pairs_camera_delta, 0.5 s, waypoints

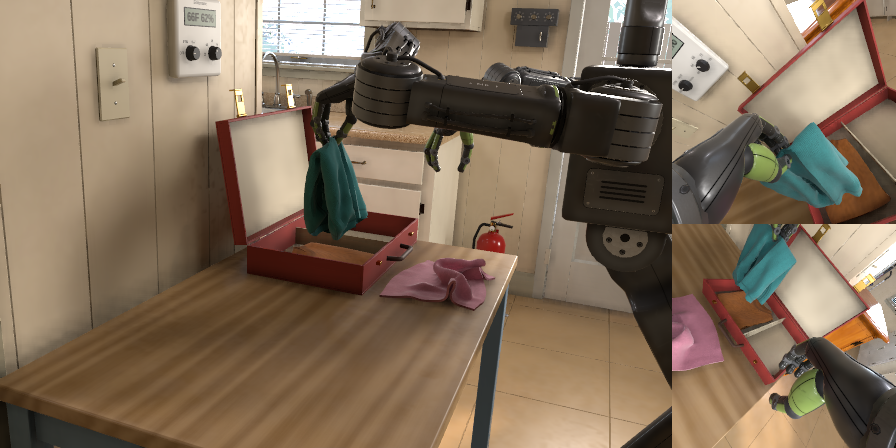R 259 -133 1466, -4 96 27, -100 -3 -5, 40, tips 15 20 124, 21 74 125, 4 74 125, -13 75 122, -27 76 109. L -4 -165 1264, -13 95 29, 92 22 -33, 0, tips 15 -43 122, 21 -59 125, 4 -56 125, -13 -53 122, -27 -54 109. Base. Camera 461, 4 -96 -27

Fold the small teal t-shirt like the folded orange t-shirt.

R: position x=-2 y=+1 z=-4 rotation rx=+0.3 ry=-0.3 rz=-0.1 thumb thumb_x=+0 thumb_y=+0 thumb_z=+0 index index_x=+0 index_y=-1 index_z=+0 middle middle_x=+0 middle_y=-1 middle_z=+0 ring ring_x=+0 ring_y=+0 ring_z=+0 little little_x=+0 little_y=+0 little_z=+0 | L: position x=-2 y=+1 z=-4 rotation rx=+0.1 ry=+0.0 rz=+0.0 thumb thumb_x=+2 thumb_y=-11 thumb_z=-5 index index_x=-1 index_y=+10 index_z=-4 middle middle_x=+0 middle_y=+4 middle_z=-2 ring ring_x=+0 ring_y=-1 ring_z=+0 little little_x=+0 little_y=-1 little_z=+0 | base forward=+0 left=-11 turn_left=+0.0
